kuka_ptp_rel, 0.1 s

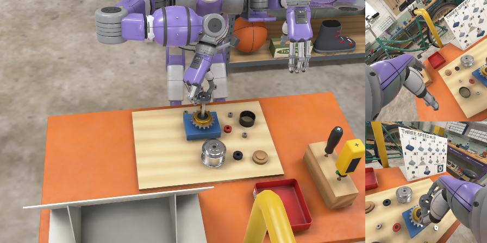R joints 143 29 -92 122 72 -106 142, 496 -61 153, 23 20 -95, 66 -75 0, 24, tips 16 20 107, 17 73 107, 6 45 63, -10 42 56. L joints 153 51 -75 110 89 -100 59, 482 173 303, 0 0 -100, -100 0 0, 96, tips 15 12 123, 21 -106 124, 4 -106 125, -13 -107 122. Torso joints 325. Camera 1424 -242 1119, -66 8 -75, 10 99 2

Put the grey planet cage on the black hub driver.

R: PTP_REL {A1 0.95, A2 -0.26, A3 -1.36, A4 -0.04, A5 0.62, A6 0.67, A7 1.20}
R: GRIP(8.8)
L: PTP_REL {A1 -0.07, A2 0.05, A3 -0.02, A4 0.12, A5 -0.02, A6 0.05, A7 0.07}
